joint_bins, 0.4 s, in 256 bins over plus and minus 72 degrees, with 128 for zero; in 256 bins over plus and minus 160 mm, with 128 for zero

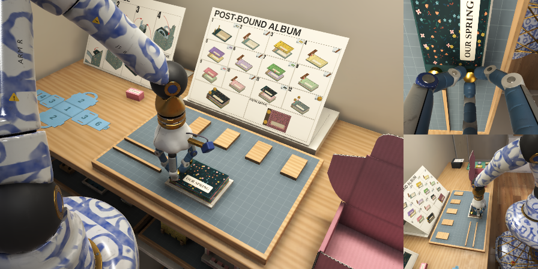R joints -48 34 -54 130 47 38 167, 407 10 69, 1 0 -100, -89 46 -1, 15, tips 0 -16 148, 12 7 147, -14 6 147. Torso joints 530. Base. Camera -47 -367 658, 65 43 -63, 55 -83 0

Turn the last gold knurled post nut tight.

125 130 124 128 131 130 117 2 128 119 132 137 132 133 118 133 134 128 128 128 128
